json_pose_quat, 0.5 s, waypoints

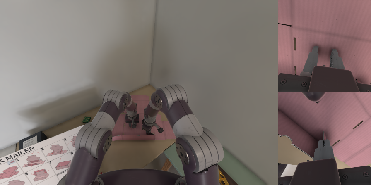R 416 -61 68, 1 0 -100, 83 -56 1, 2. L 493 53 15, 0 0 -100, 0 -100 0, 29. Base. Camera 22 2 820, 72 0 -69, 1 -100 0
{"right": {"position": [0.416, -0.061, 0.068], "rotation": [0.002, 0.884, 0.468, 0.005], "gripper": 0.002}, "left": {"position": [0.493, 0.053, 0.015], "rotation": [0.000, -1.000, 0.000, 0.001], "gripper": 0.029}, "base": [0.000, 0.000, 0.000]}

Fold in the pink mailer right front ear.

{"right": {"position": [0.438, -0.107, 0.063], "rotation": [0.000, 1.000, 0.015, 0.001], "gripper": 0.000}, "left": {"position": [0.493, 0.053, 0.005], "rotation": [0.003, -1.000, -0.002, 0.003], "gripper": 0.030}}
